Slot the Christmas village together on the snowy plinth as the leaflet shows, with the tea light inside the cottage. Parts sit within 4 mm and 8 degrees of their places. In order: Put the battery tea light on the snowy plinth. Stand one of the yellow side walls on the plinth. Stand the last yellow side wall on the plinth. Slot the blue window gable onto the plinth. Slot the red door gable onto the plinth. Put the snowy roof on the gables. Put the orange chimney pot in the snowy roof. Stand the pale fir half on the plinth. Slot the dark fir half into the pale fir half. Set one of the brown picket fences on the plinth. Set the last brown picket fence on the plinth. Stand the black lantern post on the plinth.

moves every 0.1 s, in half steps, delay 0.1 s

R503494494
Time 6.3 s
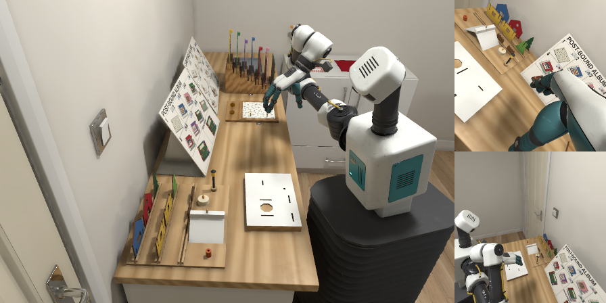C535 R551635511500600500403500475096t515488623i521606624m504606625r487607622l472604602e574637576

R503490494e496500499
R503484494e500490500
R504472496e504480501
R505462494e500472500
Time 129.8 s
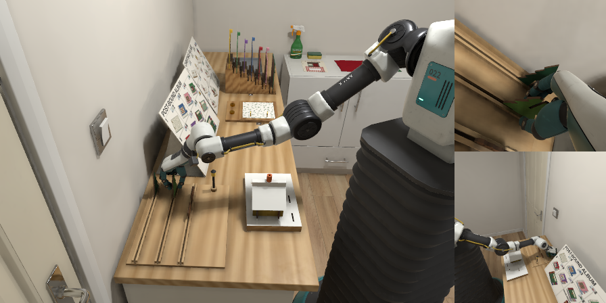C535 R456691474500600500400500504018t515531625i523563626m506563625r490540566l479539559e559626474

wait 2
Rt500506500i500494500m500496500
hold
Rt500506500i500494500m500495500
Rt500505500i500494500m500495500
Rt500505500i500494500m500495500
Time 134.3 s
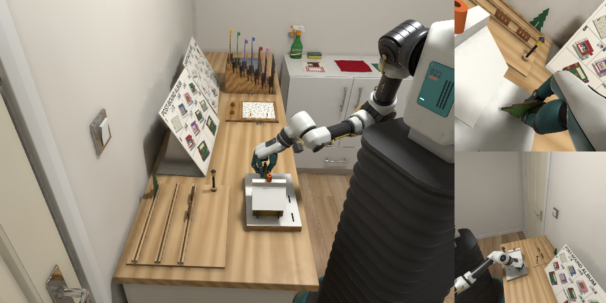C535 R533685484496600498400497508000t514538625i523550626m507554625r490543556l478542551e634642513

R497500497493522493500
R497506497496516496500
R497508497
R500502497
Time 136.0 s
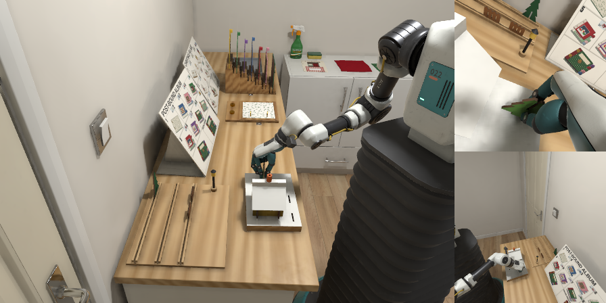C535 R533687485499599485402502518000t515538625i523551626m507554624r490543556l478542551e632639520

hold
hold
hold
hold
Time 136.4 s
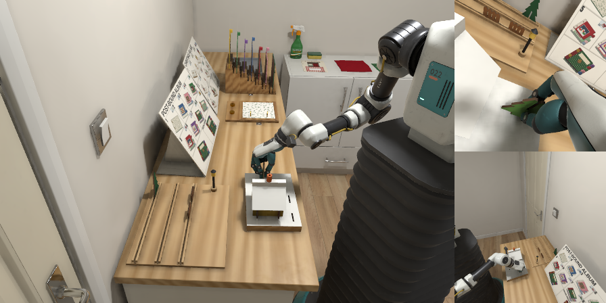C535 R533687485500599485402502518000t515538625i524551626m507554624r490543556l478542551e632639520

hold
R499496499499498501500
R499494499496496502500
R500494500497496503500
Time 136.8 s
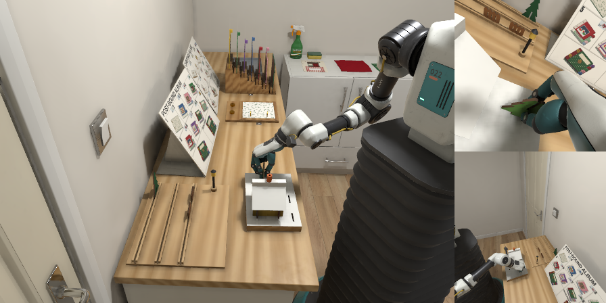C535 R533687485499599484401502517000t515538625i524551626m507554624r490543556l478542551e632639520

R500496497499498501500
R500498497
hold
hold
hold
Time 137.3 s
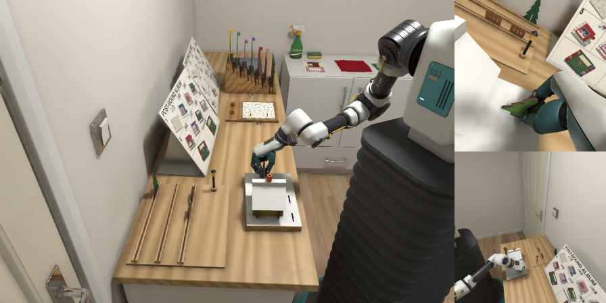C535 R533687485499599483401501516000t515538625i524551626m507554624r490543556l478542551e631637523

R500500497500500497500
R498502496
R498502496501502499500
R498502496
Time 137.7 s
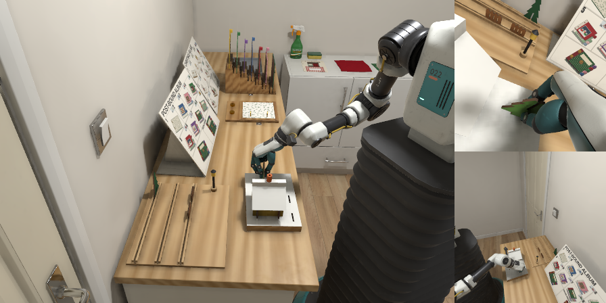C535 R533687485500599483401502516000t515538625i524551626m507554624r490543556l478542551e631637522

R500500497
R499500499
R499502499
R500502497503500500500
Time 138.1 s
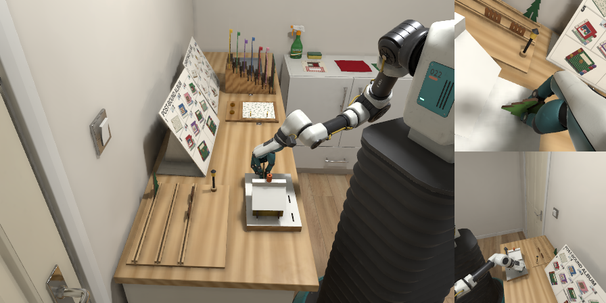C535 R533688485500599484401502517000t515538625i524551626m507554624r490543556l478542551e631638521

R500502494
R500502494506500500500
R498504496507500498500
R498506496507500498500
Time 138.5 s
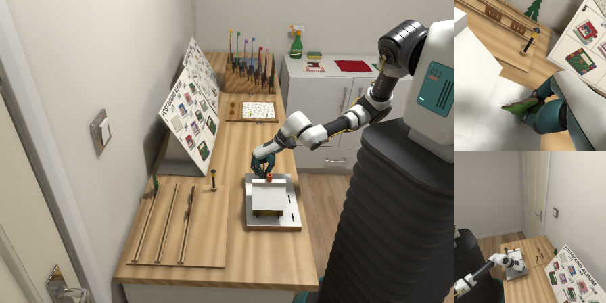C535 R533689484499599486401502517000t515538625i524551626m507554624r490543556l478542551e632640519

R498506496506500500500
R498504496
R500500497503500500500
R500498497500500500500
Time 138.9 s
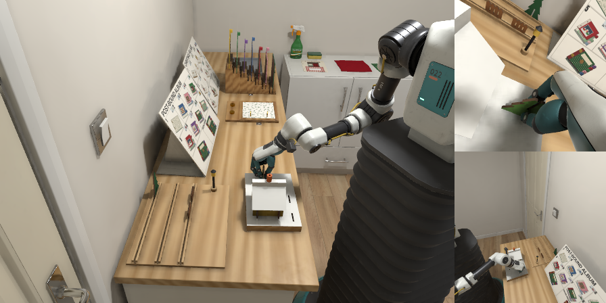C535 R533690484500599489401502517000t515538625i524551626m507554624r490543556l478542551e632642515

hold
R499498499
hold
hold
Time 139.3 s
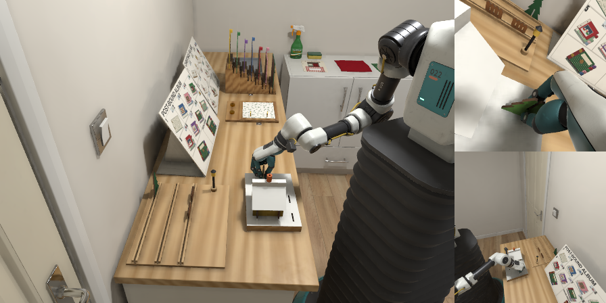C535 R533690484500599489401502517000t515538625i524551626m507554624r490543556l478542551e632642515

R500498497
Rt502514496i500499500m499496499
Rt501504499m500499500
Rt500498500i500501500m500501500
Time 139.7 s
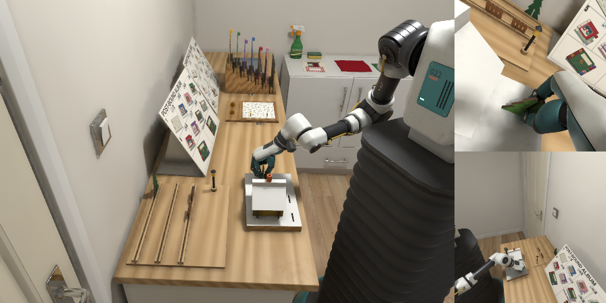C535 R533690484500599489401502517000t515539625i524552626m506555625r490543556l478542551e632642516

Rt500496500i500503500m500503499
Rt500495499i499506500m500505499
Rt500492499i501514500m500508500r500499502l500500503
Ri499511498m500505501r500498506l500499504
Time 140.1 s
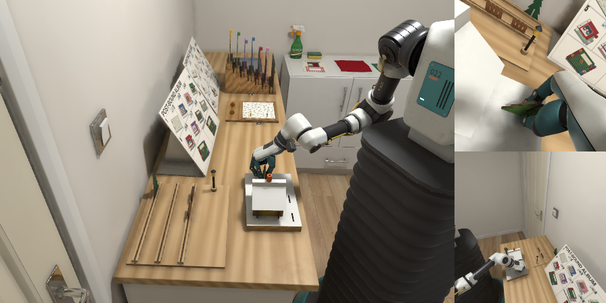C535 R533690484500599489401502517007t515534624i523553626m506558624r490543556l478542551e632642516

Rt500498500i500509498r500498505l501497506
Ri500503499r500497504l500498503
Rr500498503l500500502
R500492497i500499500r500499503l500500502
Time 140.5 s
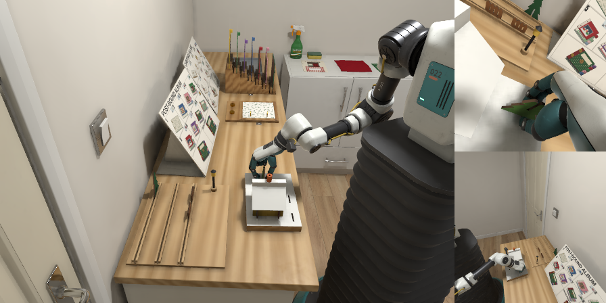C535 R533690484500599489401502517018t515530624i524564625m506562625r490540562l478540556e632642515

R500468497i500499500
R499438499r500500502
R497408497r500501502l500500501
R489394500
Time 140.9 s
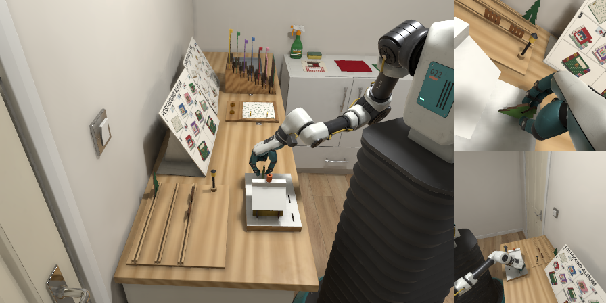C535 R533682484499599489401501517017t515531624i524562625m506562625r490539565l478540558e631640519

R458406504501500499500
R424428511504500498500l501499501
R394454516
R385472518506500500500
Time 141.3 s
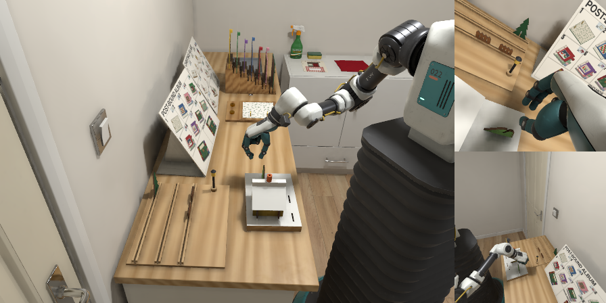C535 R524666486500600490401502517017t515531624i524562625m506562625r490540566l478539559e617632530

R385486518506502500500
R392490516506502500500
R410494511
R437496509504500501500
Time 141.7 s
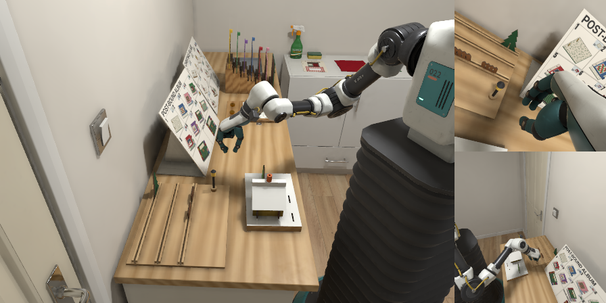C535 R502664490501600493402502517017t515531624i524562625m506562625r490540566l479539560e599635523

R466498504
R487498502
hold
hold
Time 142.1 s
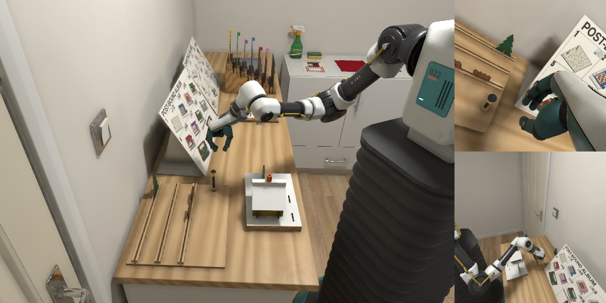C535 R495664491500600494402501517017t515531624i524562625m506562625r490540566l479539560e593637517

hold
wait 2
R503498497
hold
hold
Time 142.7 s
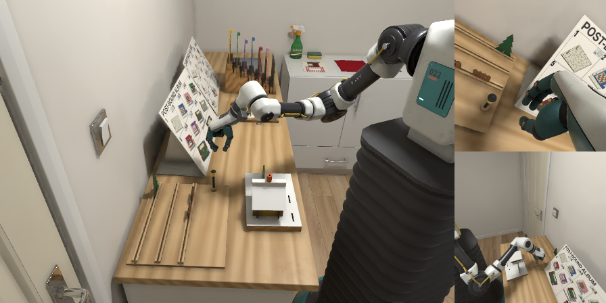C535 R495664491500600495402501517017t515531624i524562625m506562625r490540566l479539560e593637517

hold
B501500502
B507497513
B516492530
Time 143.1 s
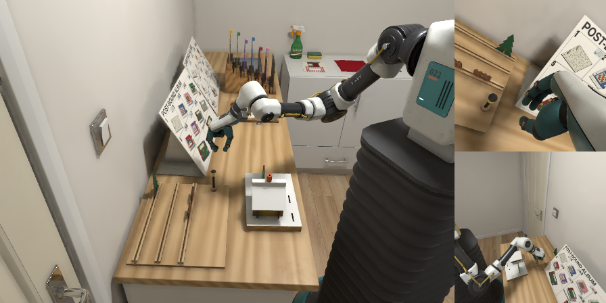C535 R495664491500600494401501517017t515531624i524562625m506562625r490540566l479539560e593637517

B524489544
B526488547
B522490538
B512495521
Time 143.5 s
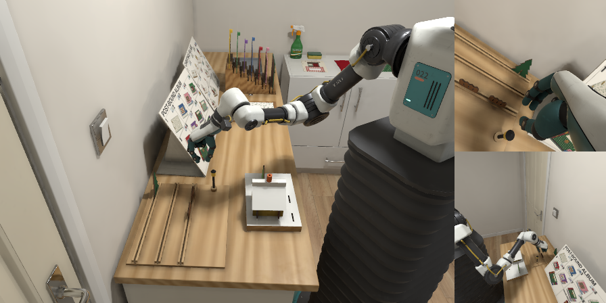C535 R478664474501600494400501506017t515531624i524562625m506562625r490540566l479539560e575637511

R514490500
hold
hold
hold
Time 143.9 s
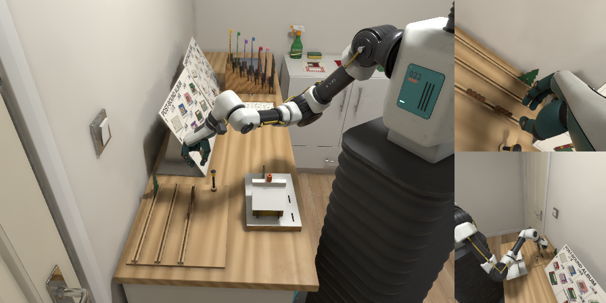C535 R478663470500600495400501503017t515531624i524562625m506562625r490540566l479539560e570637510

hold
hold
hold
hold
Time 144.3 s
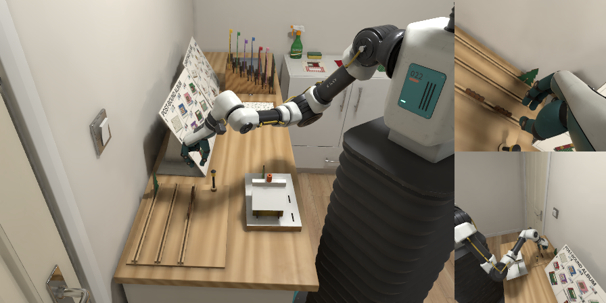C535 R476664470501600495400501503017t515531624i524562625m506562625r490540566l479539560e569637510

hold
hold
hold
Rt500497501i500505502m500498498
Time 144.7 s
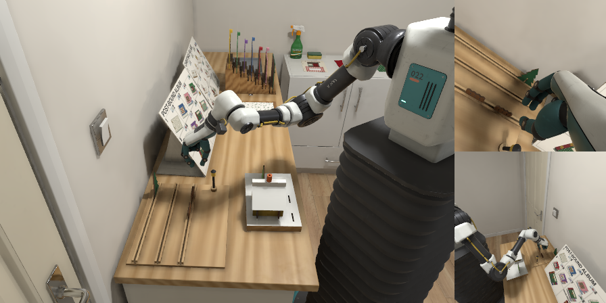C535 R477664470501600495400501503017t515531624i524562625m506562625r490540566l479539560e569637509

Rt500485502i499519503m499487487
Rt500469501i496532501m499482470
Rt500463498i493535497m499485458
Rt500471497i493525496m501494465
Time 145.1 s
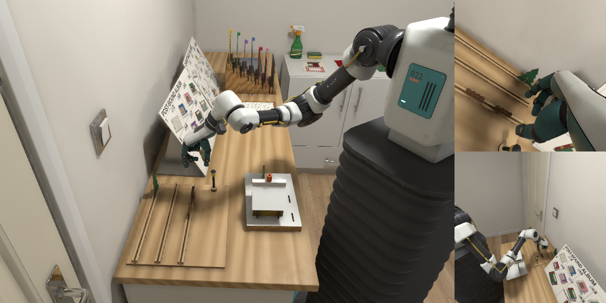C535 R477664470501600495400501503041t515510626i522587628m505546604r490540566l479539560e569637510

hold
Rm501500492
hold
R499498499t500503501i499492501m500500498
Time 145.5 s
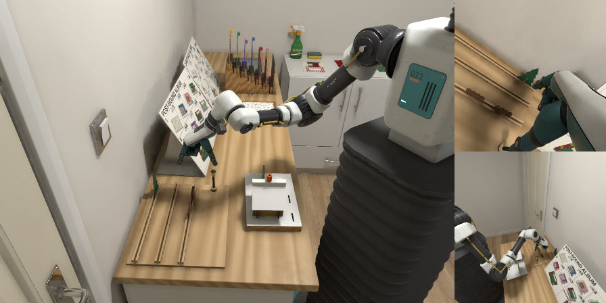C535 R477664470501600495400501503071t515489623i516605624m506543576r490540566l479539560e570637510

R482498499t500515501i499484501
R460500501i499485501
R435502502503502500500t500512500i500487500
R417506504504502501500t500509499i500487500
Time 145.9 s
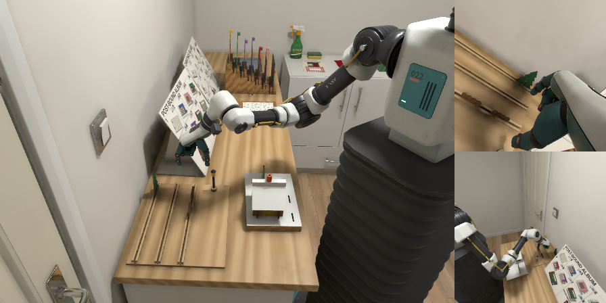C535 R472664471501600495400501503049t515502625i515590625m506543574r490540566l479539560e567637507

R404506503504502501500t500513500i500488500
R401506506506502503500t500513500i500488500
R405504504t500512500i500488500
R412504506506502503500t500509500i500488500
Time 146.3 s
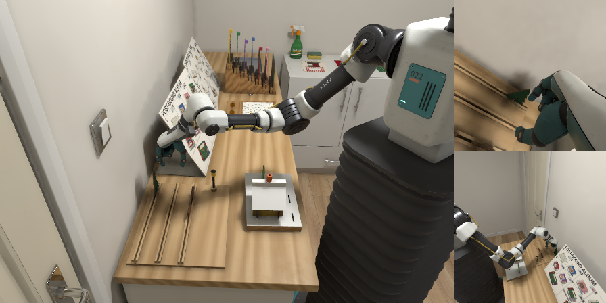C535 R453666472501600497400501505029t515515624i515575625m506543574r490540566l479539560e555635495

R428502504t500509500i500495500
R445500503t500509500i500495500
R469498501t501500500
Rt501504499i501490498m500500499r500500499l500500499
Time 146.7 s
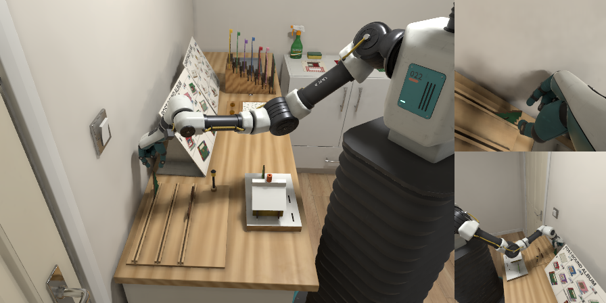C535 R440667473501600499400501505014t515526624i515566626m506543574r490540566l479539560e544629484

R501496499501500501500t500501500i500498500m500501500r499500500l501500500
Rt501508499i501495499m500500499r500500499l500500499
Rt500502500i500503501m500500501r500500501l500500501
Rt500503499i500498499r501500500
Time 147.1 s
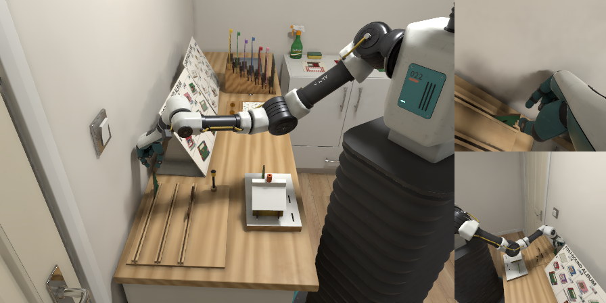C535 R439667473500600500400500505008t516530624i516561625m506544574r490540566l479539559e543627482

R503496500t500506498i501493498m500500498r500501498l500500498
R503494500t499500500i500499500m499500500r499500500l501500500
Rt500504499i500497499m500500499r499500499l500500499
Rt500497502i499507502m500500501r500500502l500500501
